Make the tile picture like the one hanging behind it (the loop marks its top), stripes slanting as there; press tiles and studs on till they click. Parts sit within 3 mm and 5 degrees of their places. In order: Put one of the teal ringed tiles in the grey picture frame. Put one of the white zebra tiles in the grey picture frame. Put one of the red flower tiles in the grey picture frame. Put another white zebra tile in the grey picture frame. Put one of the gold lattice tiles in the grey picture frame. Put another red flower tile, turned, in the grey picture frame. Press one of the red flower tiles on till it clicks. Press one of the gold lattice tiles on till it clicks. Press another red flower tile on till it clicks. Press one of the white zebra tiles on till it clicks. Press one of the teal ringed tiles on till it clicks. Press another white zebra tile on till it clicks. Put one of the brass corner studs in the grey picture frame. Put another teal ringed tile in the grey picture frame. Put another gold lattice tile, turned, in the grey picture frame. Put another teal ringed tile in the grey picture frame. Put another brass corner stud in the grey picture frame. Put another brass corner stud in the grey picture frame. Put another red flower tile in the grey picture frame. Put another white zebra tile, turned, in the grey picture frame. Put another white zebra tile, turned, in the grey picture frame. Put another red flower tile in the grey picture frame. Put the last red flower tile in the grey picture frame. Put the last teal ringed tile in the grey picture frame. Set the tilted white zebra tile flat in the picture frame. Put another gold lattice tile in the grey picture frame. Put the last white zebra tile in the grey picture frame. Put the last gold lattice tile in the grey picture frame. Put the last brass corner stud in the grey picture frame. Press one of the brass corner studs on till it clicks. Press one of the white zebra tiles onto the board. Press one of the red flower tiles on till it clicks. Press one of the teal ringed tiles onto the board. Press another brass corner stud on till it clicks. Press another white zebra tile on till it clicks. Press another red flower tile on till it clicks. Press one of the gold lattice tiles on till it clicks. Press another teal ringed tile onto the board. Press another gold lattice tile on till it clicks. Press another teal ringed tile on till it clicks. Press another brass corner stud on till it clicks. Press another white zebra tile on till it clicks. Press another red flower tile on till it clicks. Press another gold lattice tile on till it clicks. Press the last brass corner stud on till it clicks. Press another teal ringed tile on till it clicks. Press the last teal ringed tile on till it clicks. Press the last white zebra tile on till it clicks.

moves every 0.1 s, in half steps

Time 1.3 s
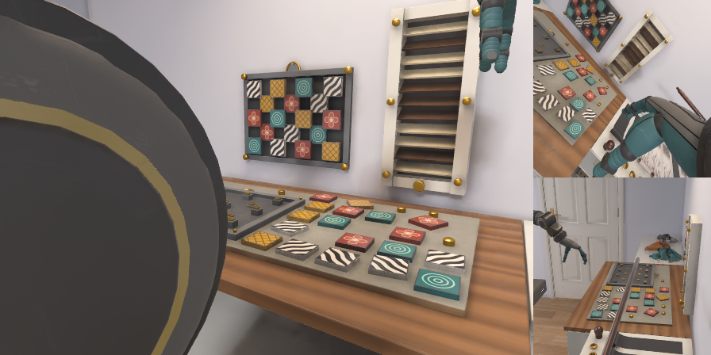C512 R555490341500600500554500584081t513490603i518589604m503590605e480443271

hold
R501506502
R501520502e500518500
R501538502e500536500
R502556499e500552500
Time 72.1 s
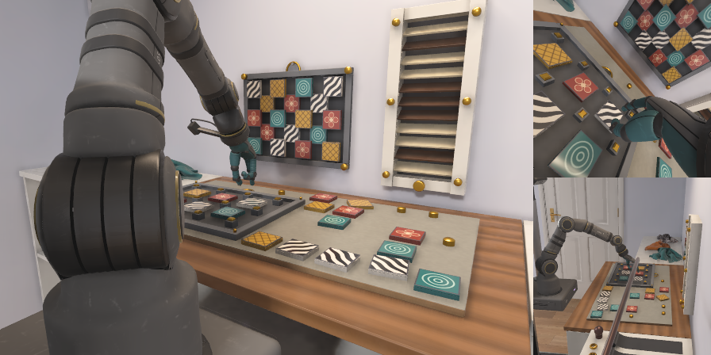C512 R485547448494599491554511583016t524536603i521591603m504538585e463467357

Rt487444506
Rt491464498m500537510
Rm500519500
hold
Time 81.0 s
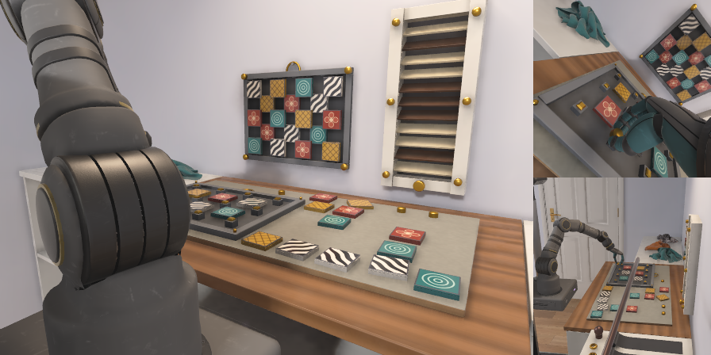C512 R432550452501600500555499583012t513526604i517550605m503551606e439475357

R349500551
R368502544
R393500535
R431500522
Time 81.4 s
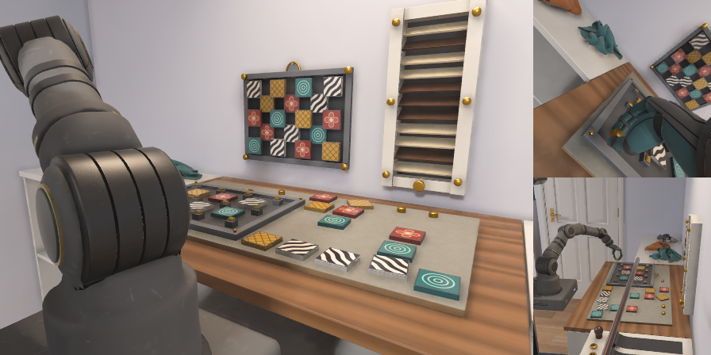C512 R411551459501600500555499583012t513526604i517550605m503551606e431488365

hold
R485498505
R496498502t499510498i500495499m501494497
hold
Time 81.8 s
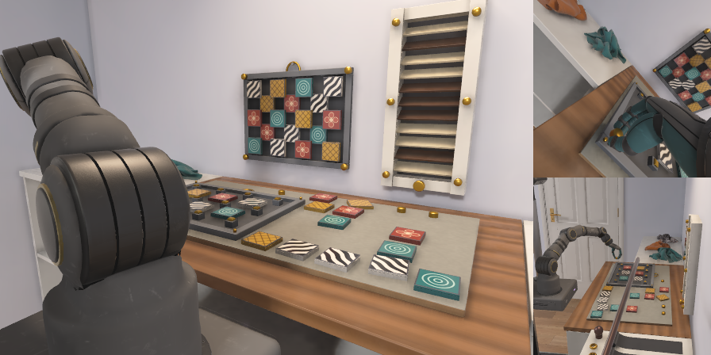C512 R406551460501600501555499583013t513526605i517550605m503551606e430492367

hold
hold
Rt500512496
R504498500
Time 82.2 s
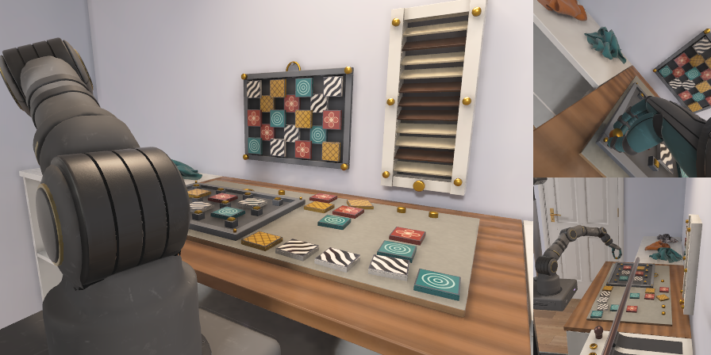C512 R406551460501600501555499583013t512525605i518550605m504551606e430492367

hold
hold
hold
hold
R504510500
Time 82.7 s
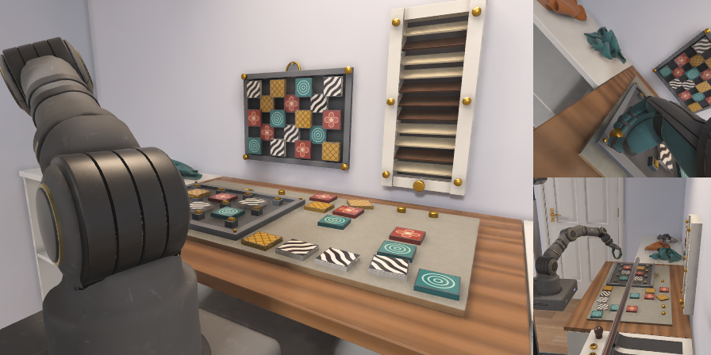C512 R406551460501600501555499583013t512525605i518550605m504551606e430492367

R504522500t501511497
R504534500
R503536501
R502532499
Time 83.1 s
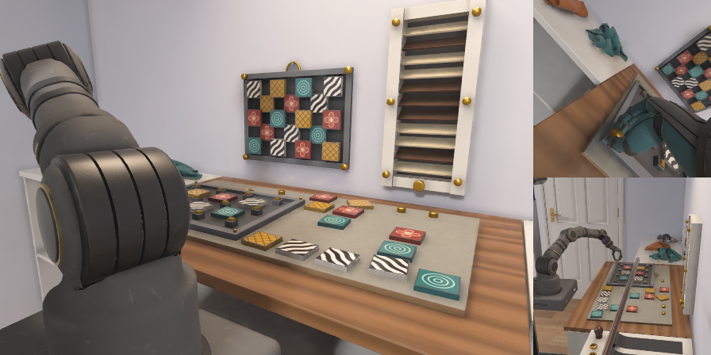C512 R406555460501600501555499583013t513525605i518550605m504551606e429493367

R502524499
R502516499
hold
hold
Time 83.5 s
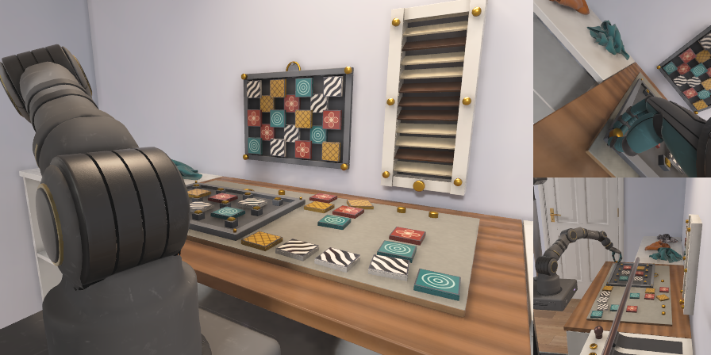C512 R406558460501600501555499583013t513525605i518550605m504551606e429494368

hold
R502498499t501509498i499496499m500496499
Rt500503499i500499499m500499499
Rt500499500i500501500m500501500
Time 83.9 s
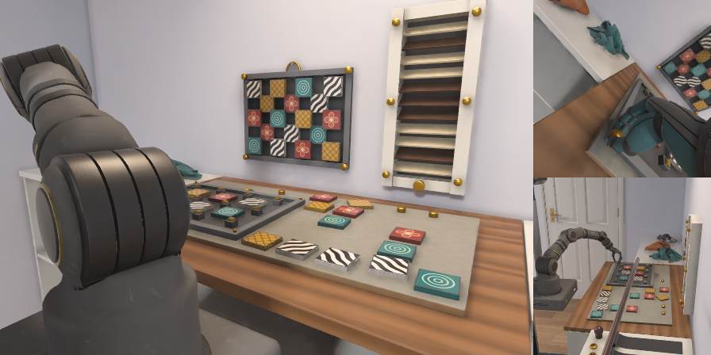C512 R406558460501600501555499583014t513524605i518551605m504551606e429494368

R503494501t500499500i500501500m500501500
R509474500t500498500i500502500m500502500
R521452501t500500499i500501500m500500499
R559446503t500497500i500503500m500503500
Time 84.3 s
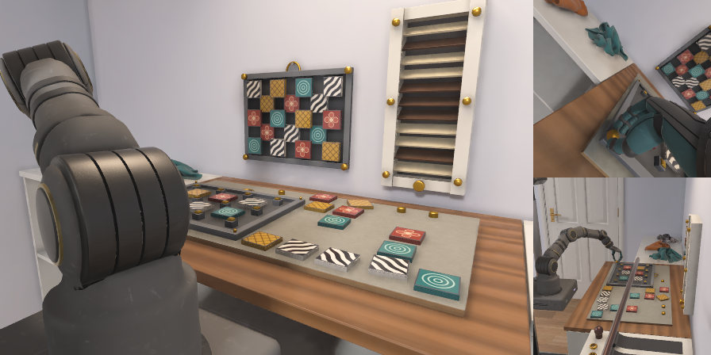C512 R408554460501600501555499583017t513523604i518552605m504553605e429493367

R600454506t500492500i500509500m500509500
R636470507t500487500i500514500m500515500
R655484505500498500500t500484500i500518500m500518500
R661492499t500482500i500519500m500518500
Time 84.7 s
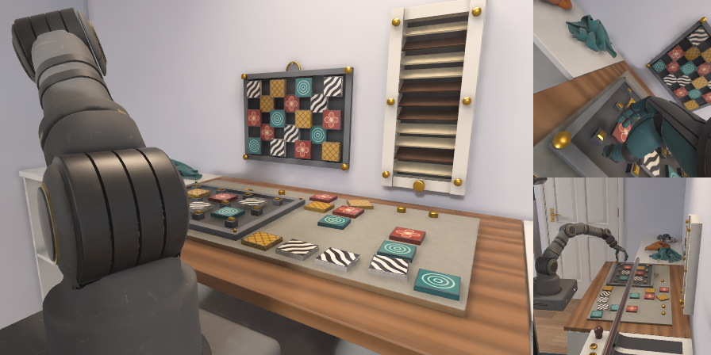C512 R426550462500600501555499584047t513509605i518568606m504569606e436484365

R663498494t500488500
R662498488500498500500
R664500483
R663500476
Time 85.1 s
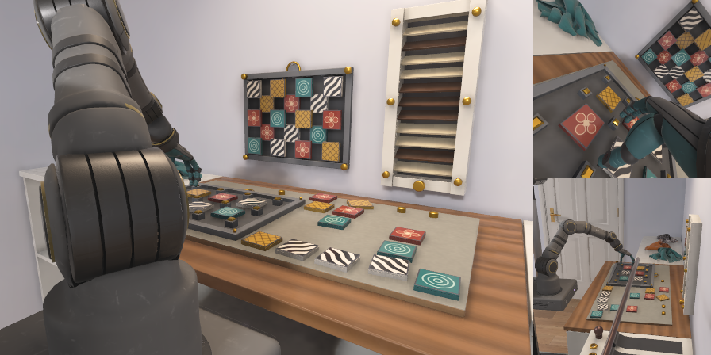C512 R450550460500600501554499584066t513500605i518578605m504578606e445476363

R661500471
R660498465500498500500
R657498457
R655498449
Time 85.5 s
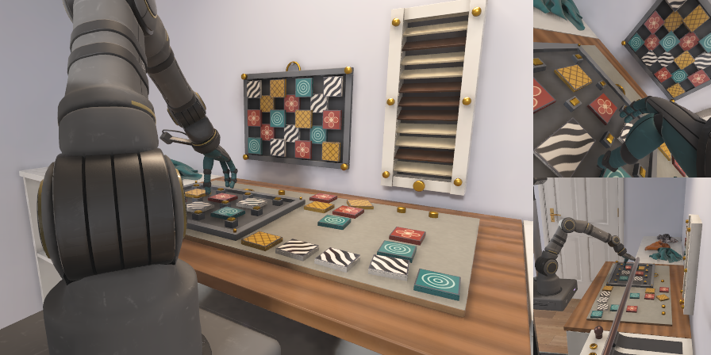C512 R473550455500600501553499585066t513500605i518579605m504578606e455471361

R652500442
R651500436
R648500428500498500500
R643500419
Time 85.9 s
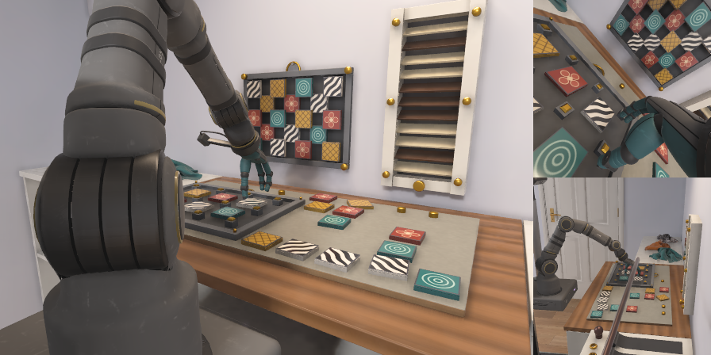C512 R495550446500600501553499585066t513500605i518579605m504578606e464467356

R640498412
R635498406
R629498399
R622500394500498500500
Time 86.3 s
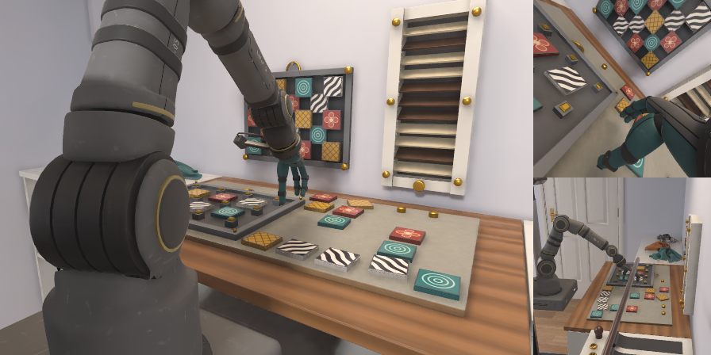C512 R515550433500600501552499585066t513500605i518579605m504578606e474463349

R617500387
R612500381
R609498376
R602498370499498498500
